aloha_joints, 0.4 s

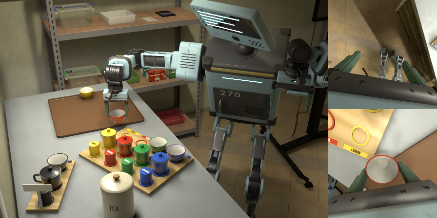R joints -33 71 72 120 85 -99 -7, 307 -547 849, -1 0 -100, 31 -95 0, 78. L joints 149 48 -82 119 -60 105 -104, 391 202 1058, 0 0 -100, 0 -100 0, 110. Torso joints 327. Base. Camera 1640 151 1654, -84 -29 -46, -33 94 0
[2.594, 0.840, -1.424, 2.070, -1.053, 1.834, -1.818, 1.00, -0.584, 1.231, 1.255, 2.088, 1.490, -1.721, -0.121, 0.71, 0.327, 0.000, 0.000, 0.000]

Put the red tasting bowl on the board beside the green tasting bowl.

[2.594, 0.840, -1.424, 2.070, -1.053, 1.834, -1.818, 1.00, -0.561, 1.484, 1.138, 2.168, 1.550, -1.607, 0.203, 0.62, 0.327, 0.000, 0.000, 0.000]
